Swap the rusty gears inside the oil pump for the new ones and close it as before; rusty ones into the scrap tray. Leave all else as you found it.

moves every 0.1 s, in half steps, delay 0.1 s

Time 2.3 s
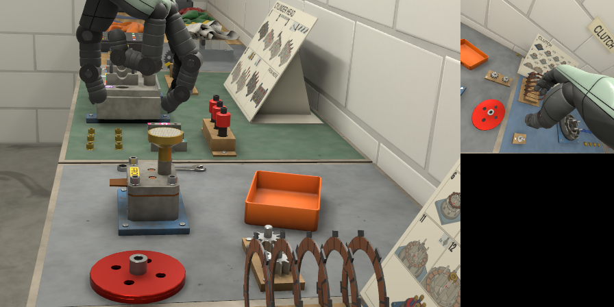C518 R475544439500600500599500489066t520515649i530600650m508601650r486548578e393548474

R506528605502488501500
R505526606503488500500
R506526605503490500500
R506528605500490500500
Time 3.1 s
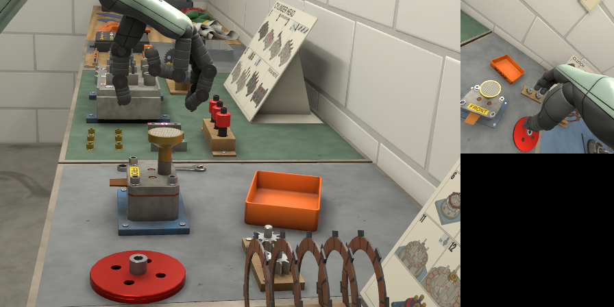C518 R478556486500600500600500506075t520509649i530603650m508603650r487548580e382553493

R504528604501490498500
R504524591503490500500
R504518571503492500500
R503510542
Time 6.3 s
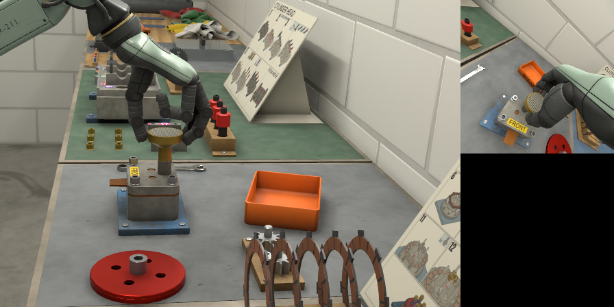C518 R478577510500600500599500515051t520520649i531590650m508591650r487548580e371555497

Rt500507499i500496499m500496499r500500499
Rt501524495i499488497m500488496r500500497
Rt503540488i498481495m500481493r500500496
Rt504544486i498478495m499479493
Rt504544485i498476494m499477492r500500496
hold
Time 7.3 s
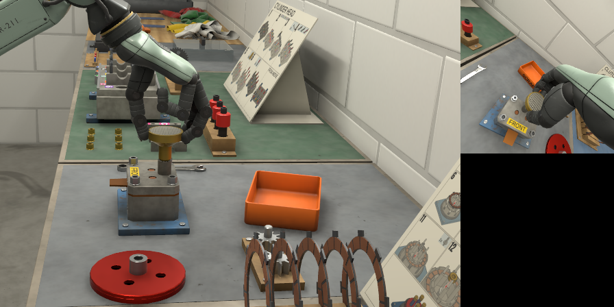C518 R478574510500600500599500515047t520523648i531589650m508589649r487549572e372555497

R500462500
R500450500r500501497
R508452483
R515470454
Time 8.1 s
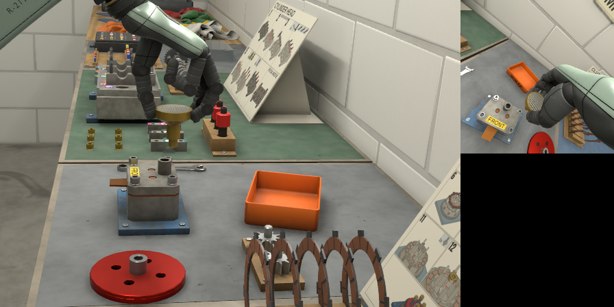C518 R483568494500600500599500515047t520523648i531589650m508589649r486551567e381553493

R523572430
R513590457
R504594481
R501582496
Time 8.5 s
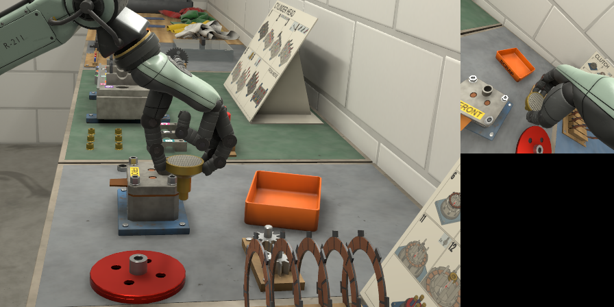C518 R487585481499600500599501515047t520523648i531589650m508589649r486551567e379554491

R500560500
R499542502
R499524502
hold
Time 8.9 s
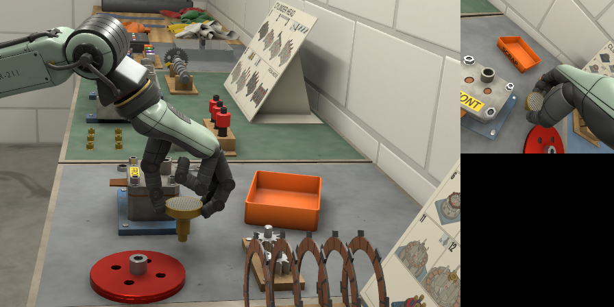C518 R487597480500600500599500515047t520523648i531589650m508589649r486551567e376554492

hold
R500500500
hold
Rt501523495i498488498m500488497
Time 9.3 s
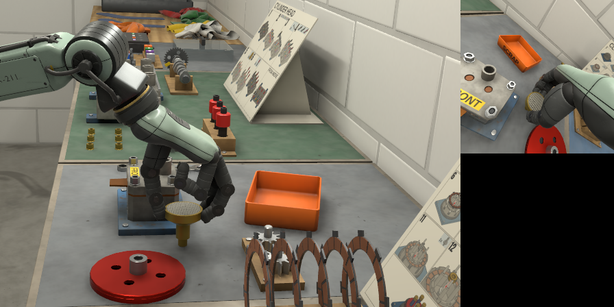C518 R487598480500600500599500515047t520523648i531589650m508589649r486551567e376554492

Rt501500500i500499500m500499500
Rt500499500i500501500m500501500
hold
Rt500501500i500501500m500501500
Rt500501500i500501500m500501500
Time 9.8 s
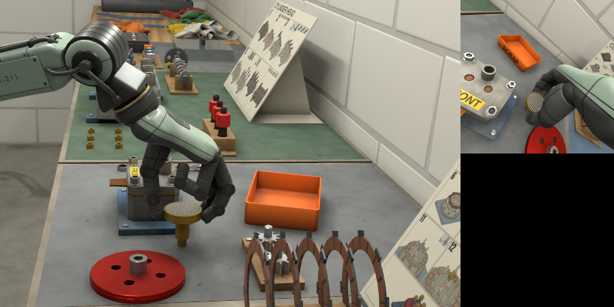C518 R487598480500600500599500515052t520520649i531591650m508591650r486551567e376554492

Rt500497500i500505500m500505500r500500501
Rt500492500i500510500m500510500r500498506
Rt499489500i500511500m500511500r501497508
Rt499493500i500506500m500506500r501497508
Rt500498500i500501500m500501500r500499506
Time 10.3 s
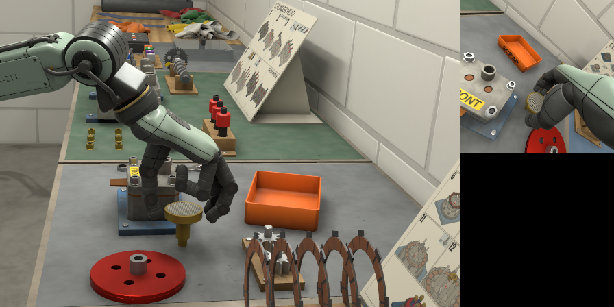C518 R487598480500600500599500515071t520512649i531601650m508602650r486549574e376554492

Rt500501500r500500504
R500486500
R500462500r500500502
R493440512
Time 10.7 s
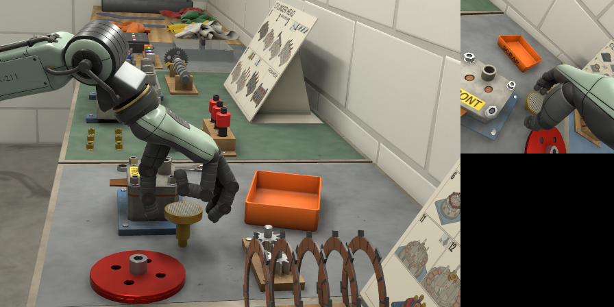C518 R487595480500600500599500515071t520511649i531601650m508602650r487548579e377554492

R480430530
R470440543
R467462547
R474484538
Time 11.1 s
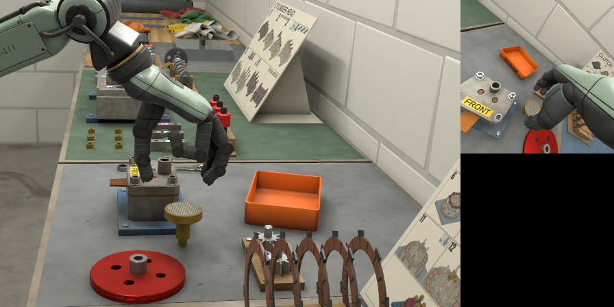C518 R483582487501600499599500515071t520512649i531601650m508602650r486548580e373555494

R488496519
hold
hold
hold
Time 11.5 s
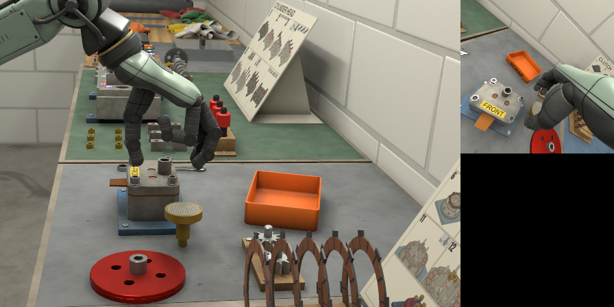C518 R480581491500600499599500515071t520512649i531601650m508602650r486548580e372555494

Rt500499500i499501500m500498500
Rt500494501i497507501m499487497
Rt500486501i493516501m499462475
Rt500480499i493519499m500455453
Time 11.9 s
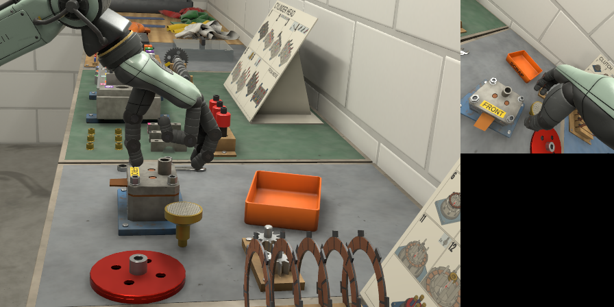C518 R480581491500600500599500515073t519508649i529606651m507593648r486548580e372555494

Rt500482498i492516497m501469448
Rm501488470
Rm501497489
Rm500500495
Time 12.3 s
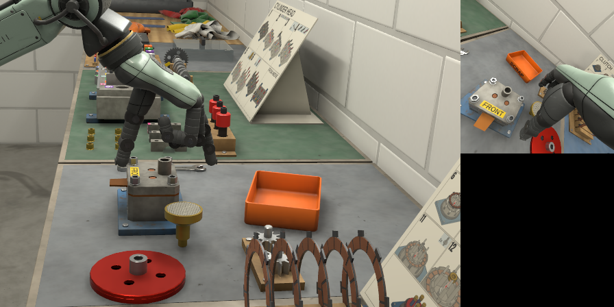C518 R480581491500600500599500515082t519488648i520625648m508552594r486548580e372555494

hold
hold
R485496524t500507501i499492502m500500499
R467490547t500510501i499488502
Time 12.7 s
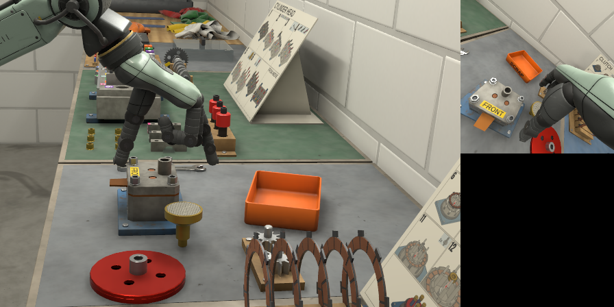C518 R480581491500600500599500515083t519487648i520625648m508553590r486548580e371555495

R451486568t500512501i500486501
R444488581t500511500i500488500
R448502579t500511500i500490500
R456514565t500511500i500490500
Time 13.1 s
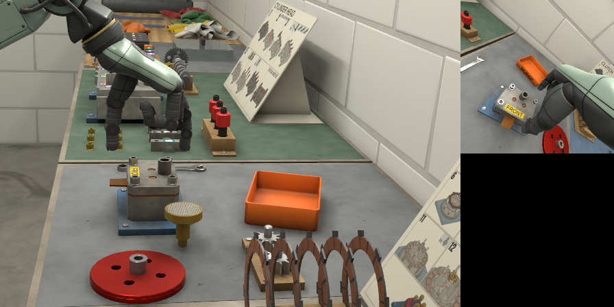C518 R468579509500600499599500515057t520504649i519606650m508553590r486548580e360556496

R475520539t500511500i500490500
R491522516t500511500i500489500
R499516502t500510500i500489500
R500508500t500510500i500489500
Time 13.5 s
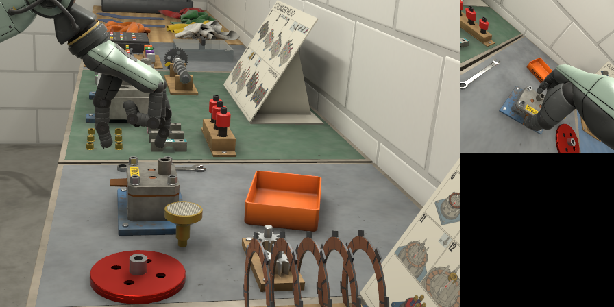C518 R465583514500600499599500515037t520517649i519593650m508553590r486548580e356556496

R500504500t500509500i501489500
R500506500t500510500i501489500
R500506500t500510500i501489500
R500506500t500510500i500494500
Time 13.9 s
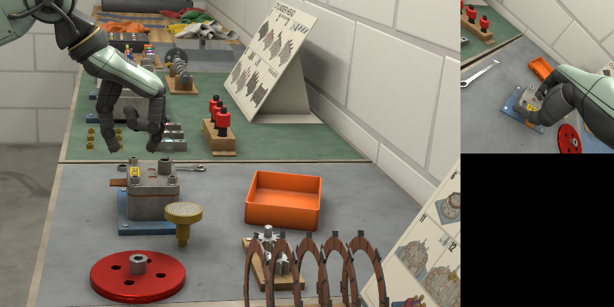C518 R465584514500600500599500515021t519527649i521581650m508552590r486548580e355556496

R500504500t500503500i500498500
R500504500t501510497i502488497m500500498r500500498
R500506500t500501500i500498500m500500499r500501500
R500506500t500503500m500500501
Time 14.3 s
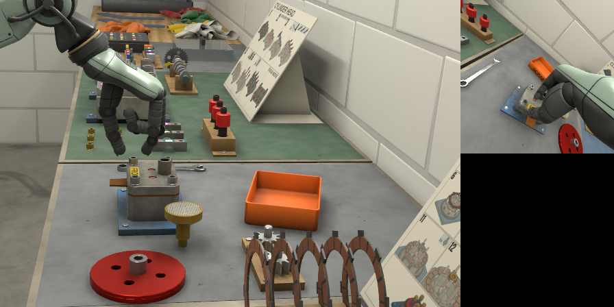C518 R465585514500600500599500515006t520537648i522572649m508553589r486548579e355556496

R500506500t500509498i501493498m500500499r500500499
R500504500t500499500i500501500m500500501r500499500
R500504500t499499501
R500504500m500500501r500500501
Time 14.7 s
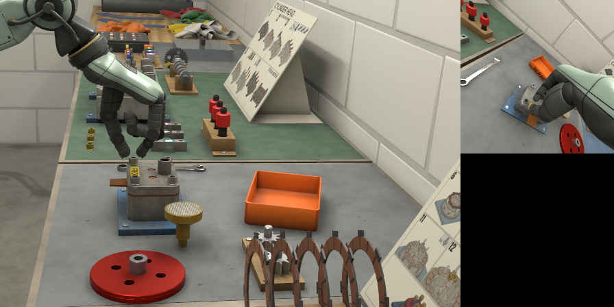C518 R465586514500600500599500515002t520540647i522570649m508552589r486548579e355556496

R500506500i499503501
R500506500
R500506500
R500506500
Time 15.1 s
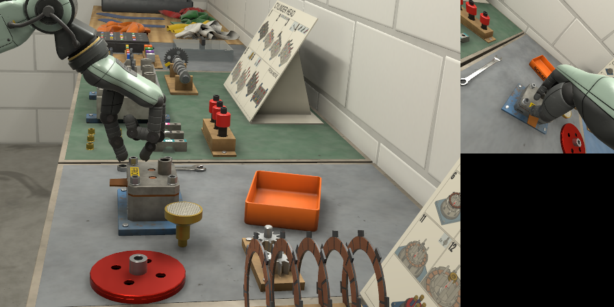C518 R465588514500600500599500515007t519537649i521575650m508553590r486548580e354556496

R500506500
R500504500
R500504500
R500506500
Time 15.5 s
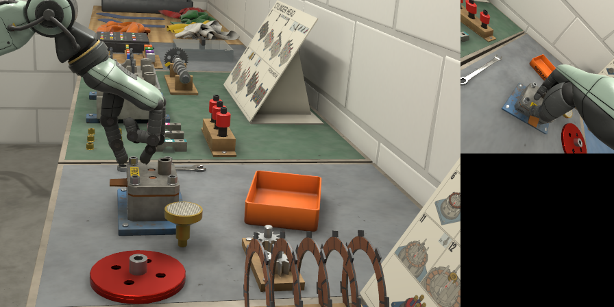C518 R465589514500600500599500515007t519537649i521575650m508553590r486548580e354556496

R500506500
R500504500
hold
hold
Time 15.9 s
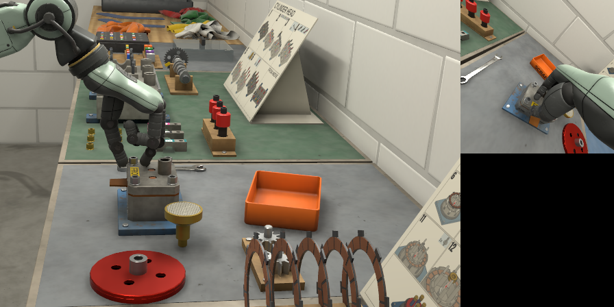C518 R465590514500600500599500515007t519537649i521575650m508553590r486548580e354556496

hold
R482500497
R470500497
R478500509
R495500524
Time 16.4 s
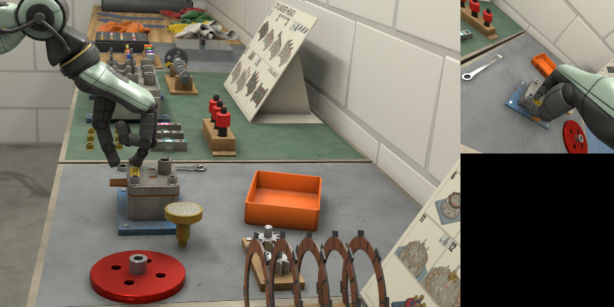C518 R461590515500600500599500515007t519538649i521575650m508553590r486548580e350555495

R497500530
R492502537
R482502537502500501500i501493499
R483500532i501491498
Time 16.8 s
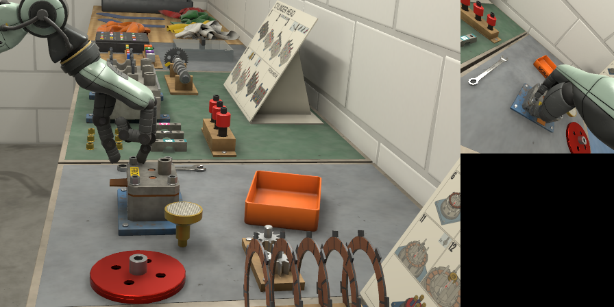C518 R460590521500600500599500514010t519538649i520581652m508553590r486548580e350555494

R520500523i501490498
R560500513i500498499
R550502493i500501500
R520502477
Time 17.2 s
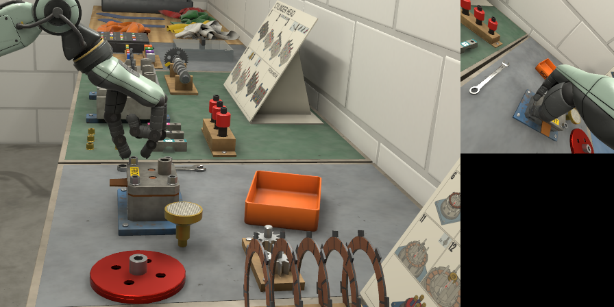C518 R468590523499600500599501515007t521537649i521573650m508553590r486548580e357556496

R503498470
R503498467i500501500
R513500462t492501499
R516500462t488502498
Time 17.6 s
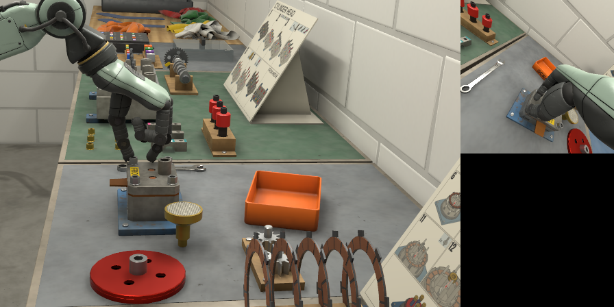C518 R468590518499600500599500515014t528530650i521574650m508553590r486548580e358556496

R483500470t487509497
R444500485t495508498
R450500507t501502500
R479498524t504499501
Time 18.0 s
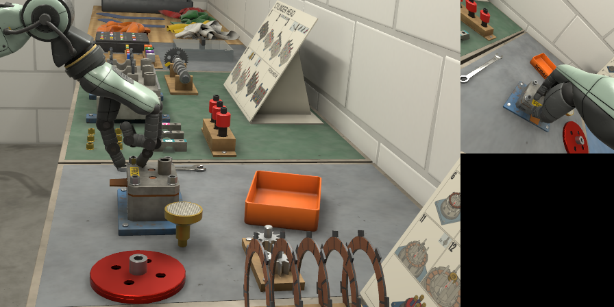C518 R461590515500600500599500514006t516539648i521575650m508553590r486548580e350555495

R497500530
R495502536
R484502538i501493499
R482500534i501491499
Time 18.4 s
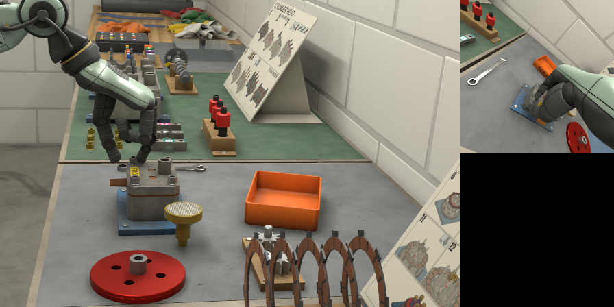C518 R460590522500600500599500514009t519537649i521577651m508552590r486548580e350555494

R518500523i501491499
R559500512i500498500
R552502494i500502500
R520502477
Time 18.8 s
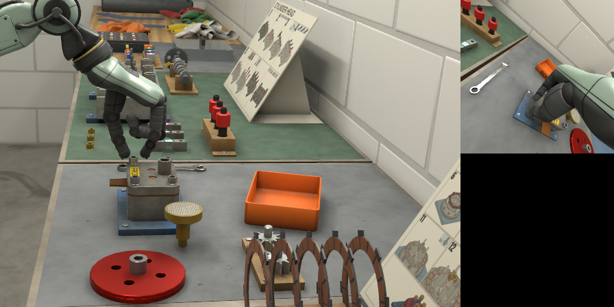C518 R468590523499600500599501515007t521537649i521573650m508552590r486548580e357556496

R503498470
R503496467
R512498464t492501499
R516500462t488503499
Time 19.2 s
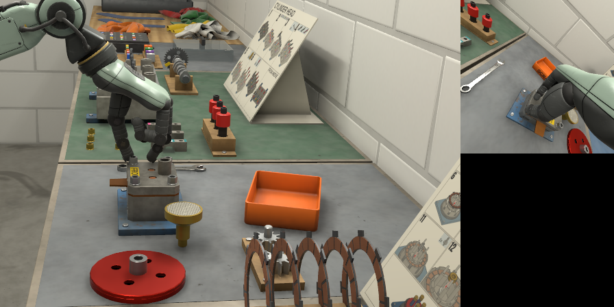C518 R468590518500600500599500514015t527530650i521574650m508552590r486548580e358556496

R483500470t488510498
R445502486
R450500507t502502500
R479498524t504499500
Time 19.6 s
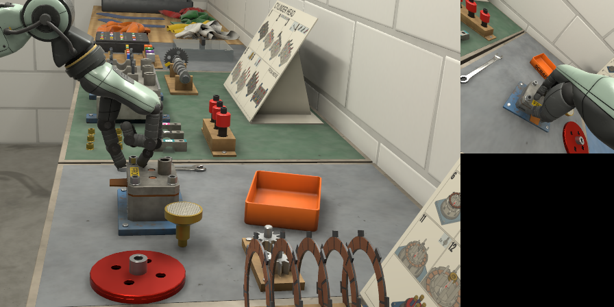C518 R461590515500600500599500514006t516539648i521575650m508553590r486548580e350555495

R495500529
R493502535
R484502538i501493498
R482500534i501491498
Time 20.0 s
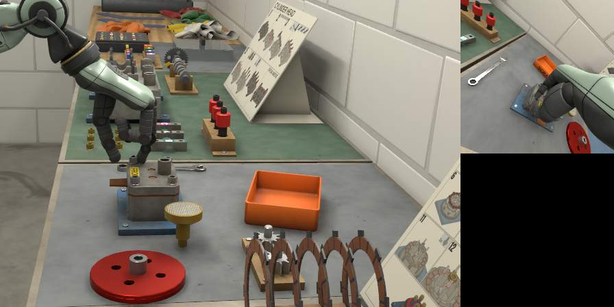C518 R460590521500600500599500514009t519538648i520580651m508553590r486548580e350555494

R519500522i501491498
R559500512i500498500
R552502494i500501501
R520502477
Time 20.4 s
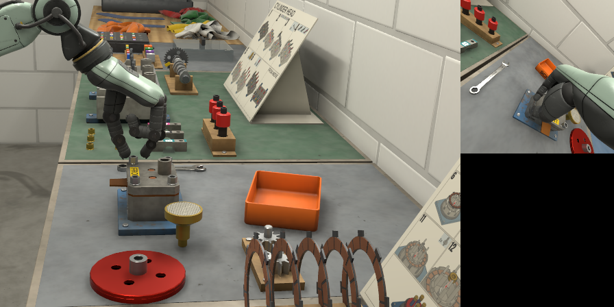C518 R467590524500600500599500515006t519538648i521573650m508552590r486548580e357556496

R503498470i500501500
R503498467t496500500
R513498462t492500500i499501500
R516500462t488502499
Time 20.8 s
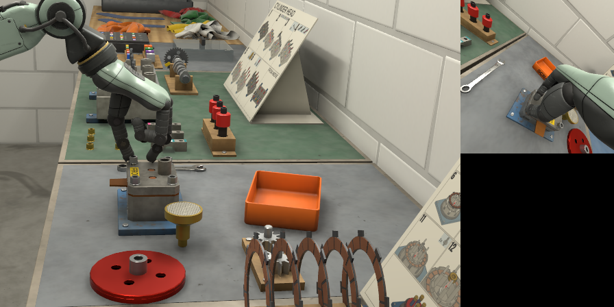C518 R468590518500600500599500515015t527530650i521574650m508552590r486548580e358556496

R483500470t488509498i500501500
R444500485t495508499
R450498507t501502500
R479498524t504500500
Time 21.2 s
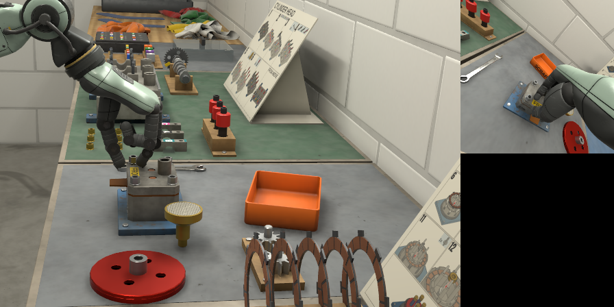C518 R461590515500600500599500514006t516539648i521575650m508553590r486548580e350555495

R497502530
R495504536t502499500
R484502538i501493499
R482500534i501491499
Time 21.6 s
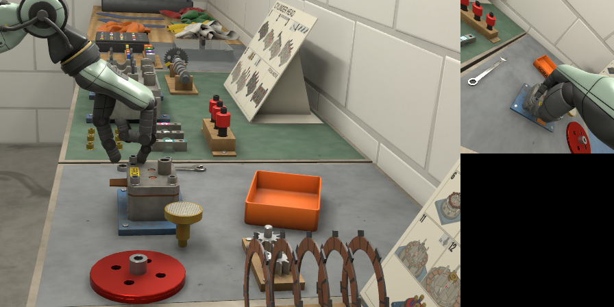C518 R460590521500600500599500514009t519538648i520581651m508553590r486548580e349555494

R520500523i501490498
R560500513i500498499
R552502494i500501500
R520502477
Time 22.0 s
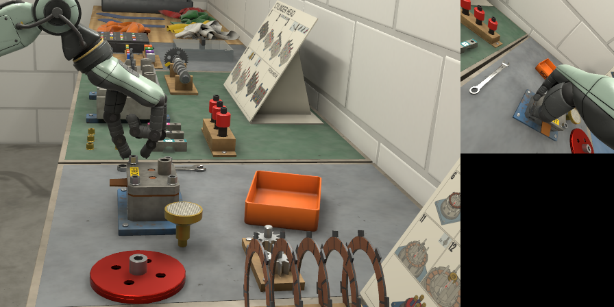C518 R467590524500600500599500515006t519538648i521573649m508553590r486548580e358556496

R502498471i500502501
R503496467t496500500
R513498462t492500500
R519500462t488502500
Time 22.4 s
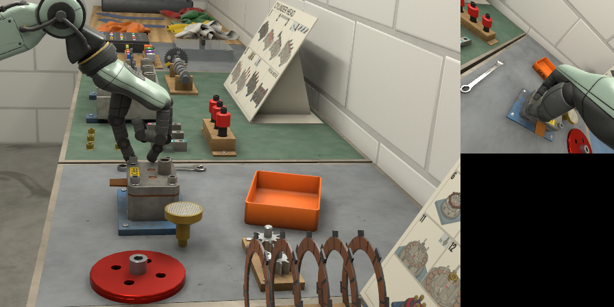C518 R468590518500600500599500515015t528530650i521575650m508553590r486548580e358556496

R500500470t487509498
R472500487t494509498
R468500499t501502499
Rt504500500
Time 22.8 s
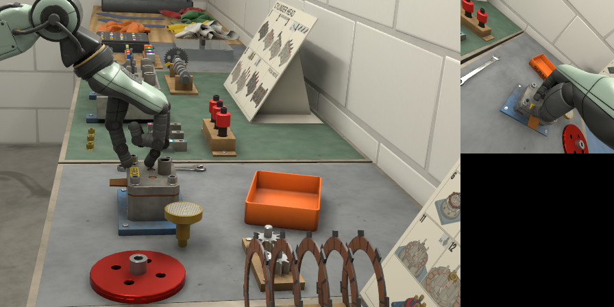C518 R465590514500600500599500514006t515539648i521575650m508553590r486548580e354556496

hold
hold
Rt501499500
Rt500499500
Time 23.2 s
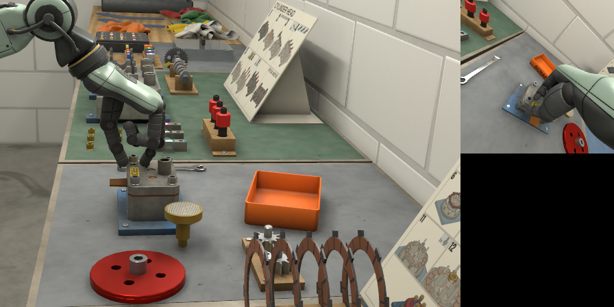C518 R465590514500600500599500515006t519538648i521574650m508553590r486548580e353556496

hold
hold
R485500496
R472500497
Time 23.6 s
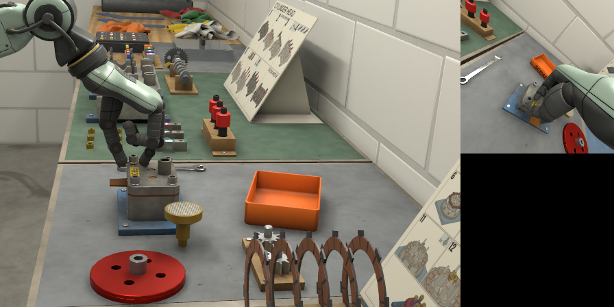C518 R464590514500600500599500515007t519537648i521574650m508553590r486548580e352556495

R478500509
R493500525
R497500530
R492500534
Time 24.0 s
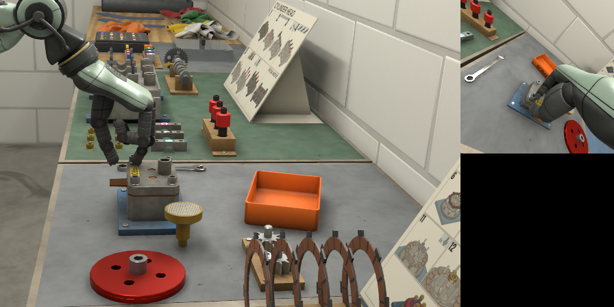C518 R461590517500600500599500514010t519537648i520581651m508553590r486548580e350555495

R483502535i501493498
R483502532i501491498
R520500523i501491498
R559500512i500498500
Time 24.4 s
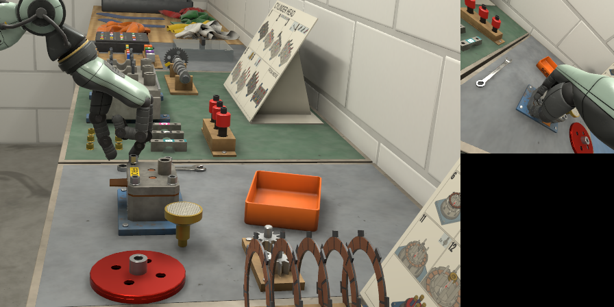C518 R461590524500600500599500514007t519537648i521573650m508552590r486548580e352556494

R551500496i500501500
R518502479
R503498470
R505496466
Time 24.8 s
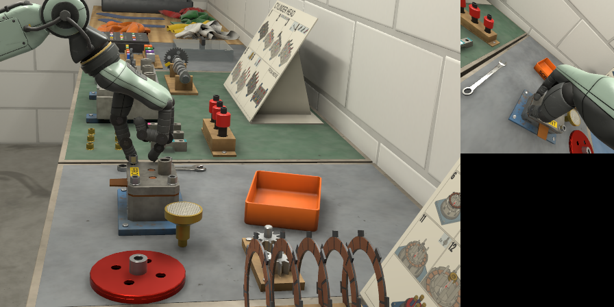C518 R468590521499600500599501515008t526537649i521574650m508553590r486548580e357556496

R515500464t493501500
R515500464t489504499
R483500472t489511498
R444500485
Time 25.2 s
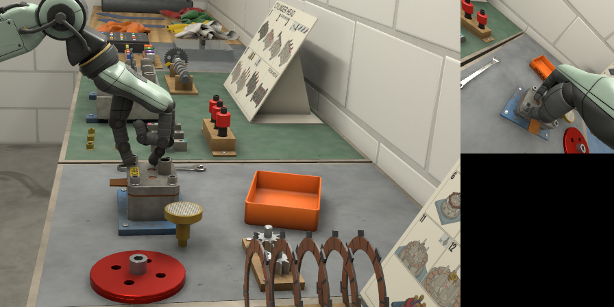C518 R467590514500600500599500514007t517537649i521574650m508553590r486548580e356556496

R450500507t501501500
R479498524t503499500
R497500530
R496502535t502499500
